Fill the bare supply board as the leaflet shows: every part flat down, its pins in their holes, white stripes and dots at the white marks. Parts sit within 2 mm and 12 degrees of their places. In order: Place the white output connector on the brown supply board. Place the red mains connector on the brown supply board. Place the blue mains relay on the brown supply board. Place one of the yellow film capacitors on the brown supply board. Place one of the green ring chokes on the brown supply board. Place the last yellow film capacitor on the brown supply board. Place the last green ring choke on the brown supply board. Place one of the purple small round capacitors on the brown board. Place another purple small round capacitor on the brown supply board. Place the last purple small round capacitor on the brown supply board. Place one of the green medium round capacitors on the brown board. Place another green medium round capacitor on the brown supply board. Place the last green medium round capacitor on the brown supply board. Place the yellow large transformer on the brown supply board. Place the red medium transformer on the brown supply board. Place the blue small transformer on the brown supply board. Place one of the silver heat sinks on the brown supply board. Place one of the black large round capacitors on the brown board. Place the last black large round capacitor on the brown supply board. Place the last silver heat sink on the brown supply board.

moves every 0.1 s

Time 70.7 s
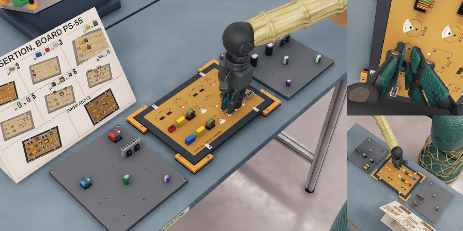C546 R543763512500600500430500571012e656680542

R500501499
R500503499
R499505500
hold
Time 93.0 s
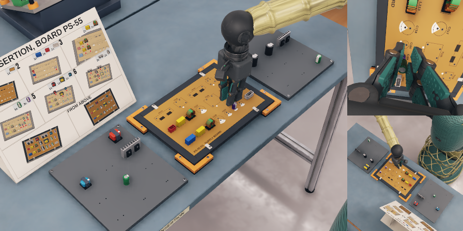C546 R540755510500600500435500576015e656676540

R486519483499487501500
R493516492499494500500
R498508498
hold
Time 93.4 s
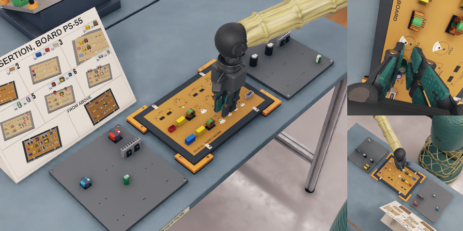C546 R538761507500600499429501571015e650678541

R500500500
hold
hold
R500502500
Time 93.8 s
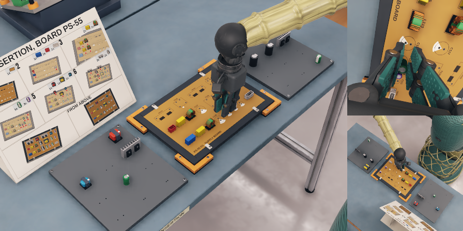C546 R538761507500600499429501571015e650678541

R500504500
R500504499
R500502499
R500501500
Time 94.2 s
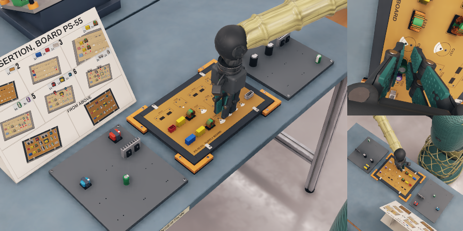C546 R538762507500600500429501571015e650678541

hold
hold
R500501498
R500503499
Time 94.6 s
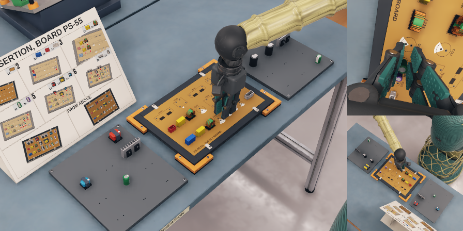C546 R538763507500600499429501571015e650678541

R500505500
Re500504502
hold
hold
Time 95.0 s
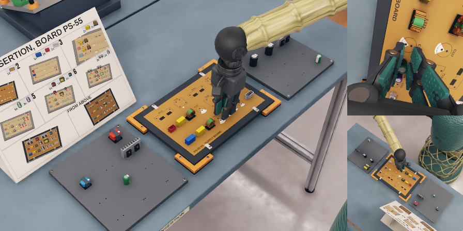C546 R538763507500600500429500571015e650679541

hold
R500501500500500500510
R500501500500500500508
hold
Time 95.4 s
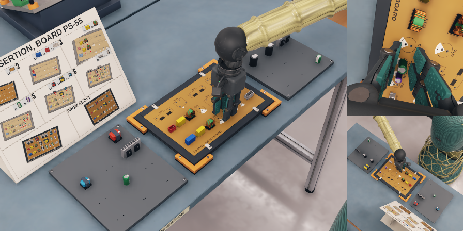C546 R538764507500600500429500571023e650680541

hold
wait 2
R499496499
R499492499
R500486499
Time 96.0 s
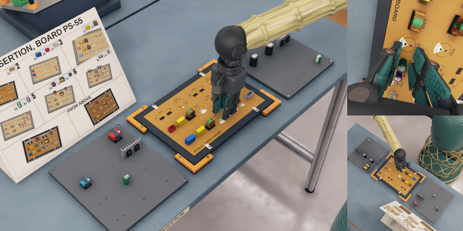C546 R538762507500600500429500571023e650679541

R499482499500499500500
R494480494500495500500e496495497
R486482487500490500500e486497497
R475489477500483500500e472498495
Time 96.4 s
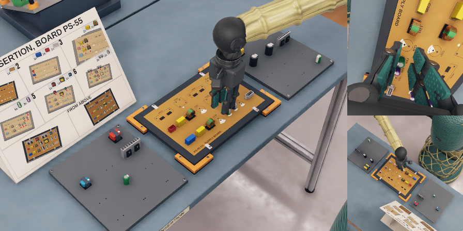C546 R535754504500600499424500565023e648676539

R467495468500477500503e460500493
R459497462501472500500e451501490
R455497457500469500504e445504488
R454498456500468500500e444507486
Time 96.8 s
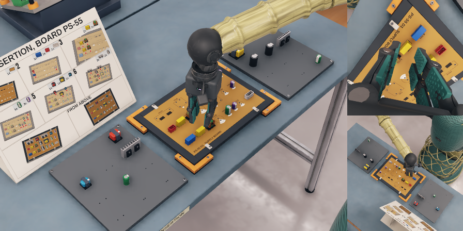C546 R518752488501600500404501529028e627677535

R454500456500467501500e444510484
R454501456500467501500e445512481
R454502456500467501500e445513478
R454504456500468501500e446515476
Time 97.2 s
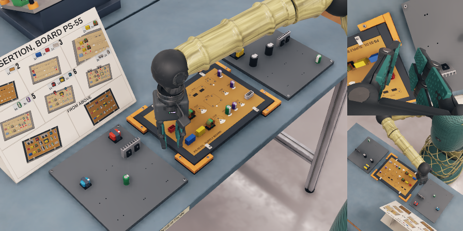C546 R497752469501600500402501479028e602682526

R455505457500468501503e448516474
R458506460500470501500e453516473
R463506465500474501500e460515475
R473511475500481501500e471514482
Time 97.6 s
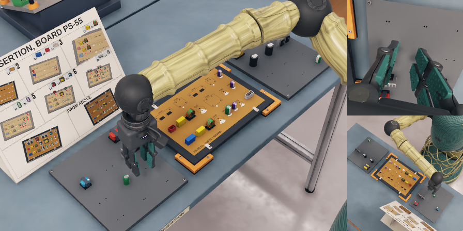C546 R481754453501600500419501442031e580688514

R482515484500488501500e481512489
R492513493500494501500
R498507498
R500502500
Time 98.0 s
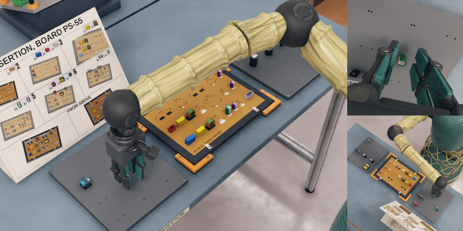C546 R474760446500600500429501429031e575692511

hold
R500500501500500500500
hold
R500501500
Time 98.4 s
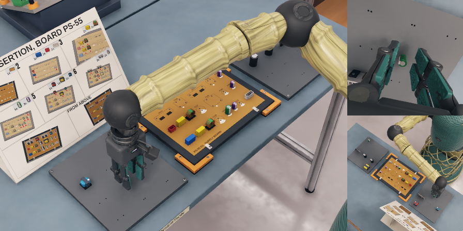C546 R474760447500600500429500429031e575692511

R500507500
R500513500
R500513500
R500509500
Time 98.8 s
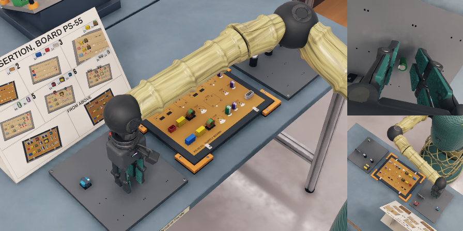C546 R474764447500600500429500429031e574694511

R500504500
hold
R500500500500500500469
hold
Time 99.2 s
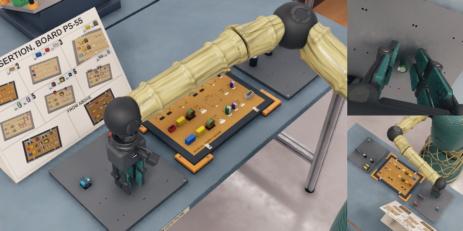C546 R474765447500600500429500429031e574694512

hold
hold
hold
hold
R500494500e501501501
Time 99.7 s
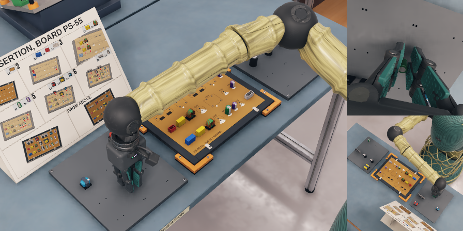C546 R474765447500600500429500429015e574694512

R502488501
R507484506500504500500
R514482512500509500500
R524485522500514500500e526488518
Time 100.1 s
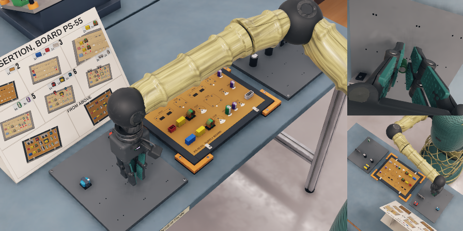C546 R477759449500600500425500434015e578690513

R533490532500520500500e536489525
R540493539499524499500e545487528
R544492542499527499500e551485528
R546492544500528499500e554485526
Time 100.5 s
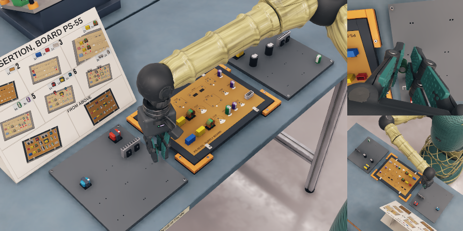C546 R491756463500600500409500459015e598684526

R546494544500528499500e554487523
R546494544500529499500e555489521
R546494544500529499500e556491518
R547496544500528499500e557493516
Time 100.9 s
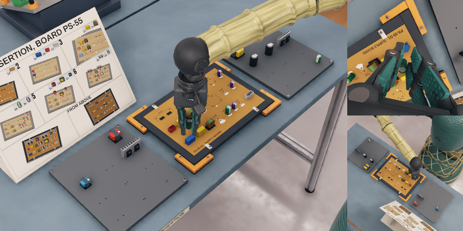C546 R514753485500600500400500507015e623680535

R546499544500528499500e556495513
R546500544500529499500e556497511
R546500543501528499500e555499509
R542500540501526499500e550500506
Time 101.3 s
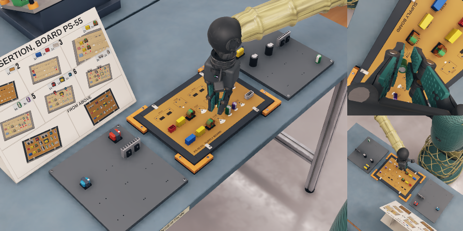C546 R535752504500600500412500548015e648679541

R536503536500523499500e543502504
R527513527500517499500e530506504
R518521518501511499500e518509505
R508518508501505499500
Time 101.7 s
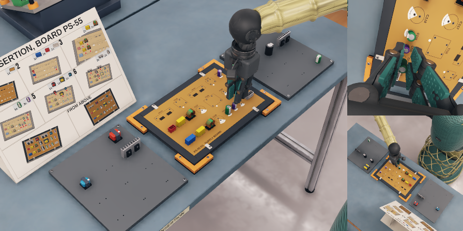C546 R547758516500600500429500570015e663681543

R502508502
hold
hold
hold
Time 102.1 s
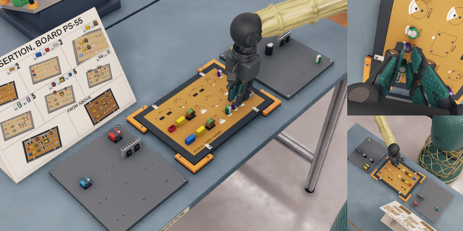C546 R548760517501600500429500571015e663682543

hold
R499504499
R499507499
R500506500
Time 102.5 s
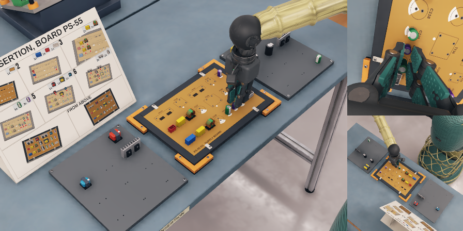C546 R548762517501600500429500571015e662682544

R500503500
hold
R500501500
R500501499
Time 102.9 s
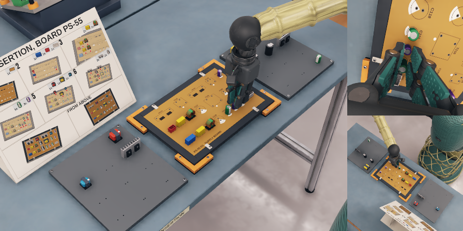C546 R548762517501600500429500571015e662683544

hold
R500502499
R500504500
R499504500
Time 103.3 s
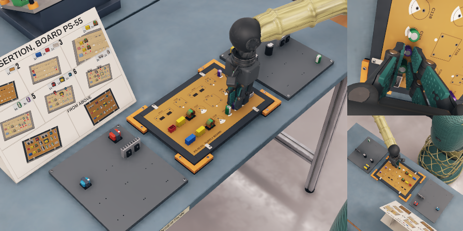C546 R548763517501600500429500571015e662683544

hold
hold
R500502500500501500510
R500502500500500500508
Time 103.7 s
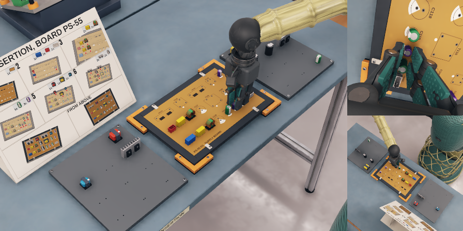C546 R548764517501600501430500571024e662683544

hold
hold
hold
hold
R500496500
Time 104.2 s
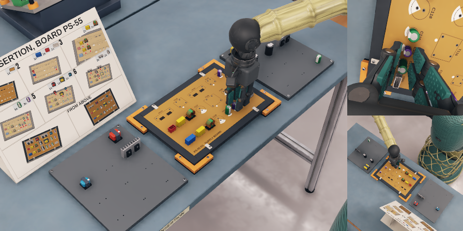C546 R548764517501600500429500571023e662683544

R500491500
R500486499
R501482500500501500500e505496498
R506480505500505500500
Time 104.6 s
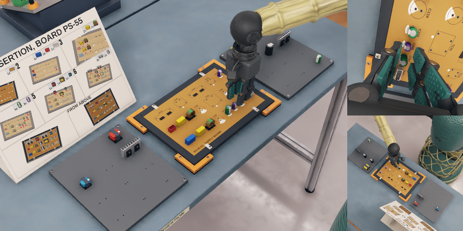C546 R548757517501600500430500572023e663681543

R514482512500510500500
R525488520500517500500
R534493527500523500503e540504498
R542497533500528500500e547509498
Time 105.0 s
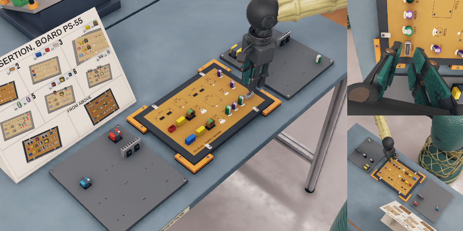C546 R560753527500600500454500589025e676680542

R546497537500531500505e550509496
R547498538500533500500e550510494
R547499538500533500500e548512492
R547501539500533499500e545515492
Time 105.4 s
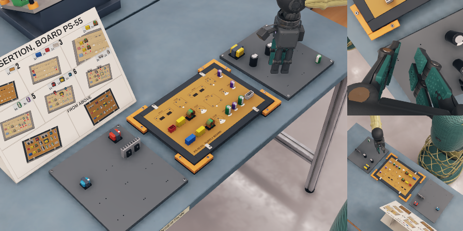C546 R581752544499600500502500600028e699686539

R548502539500533499500e543518492
R547503538500532499500e540518491
R547504537500532499503e537518490
R543505535501530499500e532518491
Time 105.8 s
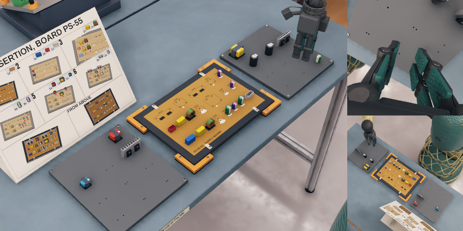C546 R602754561499600499550501587031e718694535

R538506531501526499500e526516492
R527510523500519499500e518514495
R518514514500513499500
R508513507501507499500
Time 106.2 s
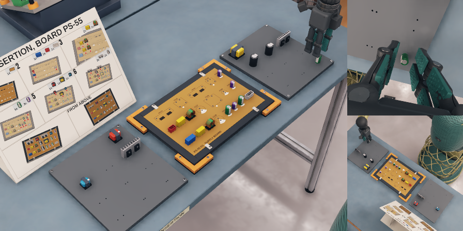C546 R613759570500600499570501571031e727701533

R502507502501502499500
hold
hold
hold
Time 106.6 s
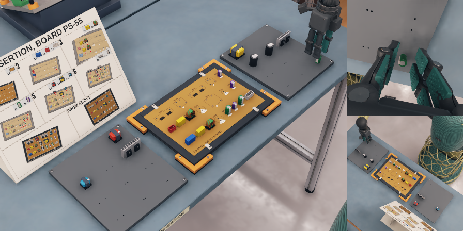C546 R613760570500600500571500571031e727702533

R499507500
R499513499
R500512499
R500508500
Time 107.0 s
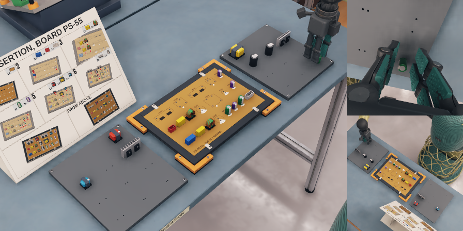C546 R613765570500600500571500571031e727702533

hold
hold
R500499499500500500469
hold
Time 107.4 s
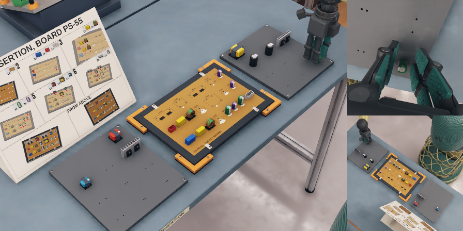C546 R613765570500600500571500571026e727703533

hold
hold
hold
hold
R499494500
